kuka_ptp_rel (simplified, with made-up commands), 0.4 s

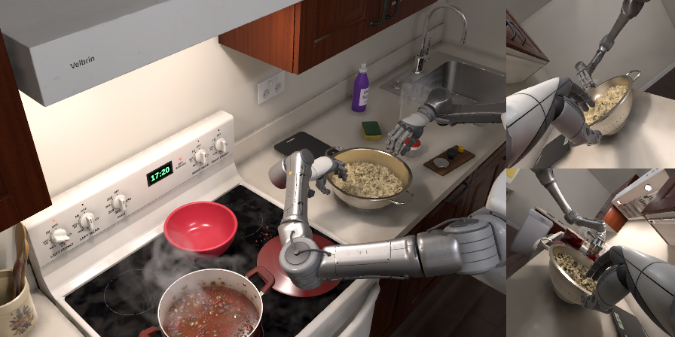R joints 35 75 -48 90 -29 56 87, 564 -283 129, 8 49 -87, 14 86 50, 37, tips 15 27 133, 24 79 135, 6 81 135, -11 85 131. L joints 56 43 -44 94 121 -59 -56, 614 17 130, -8 -49 -87, 14 86 -50, 50, tips 13 -18 134, 25 -84 135, 7 -84 135, -11 -84 131. Torso joints 790. Base. Camera -195 1196 1248, 57 -57 -60, -71 -70 -1

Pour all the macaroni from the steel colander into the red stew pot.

R: PTP_REL {A1 -0.16, A2 -1.13, A3 -0.53, A4 -0.26, A5 -0.59, A6 -0.78, A7 -0.39}
R: GRIP(49.5)
R: SET_thumb({thumb_x -0.2, thumb_y -1.0, thumb_z -0.4})
L: PTP_REL {A1 -0.52, A2 -0.95, A3 -0.49, A4 -0.34, A5 -0.85, A6 0.54, A7 -0.38}
L: GRIP(49.8)
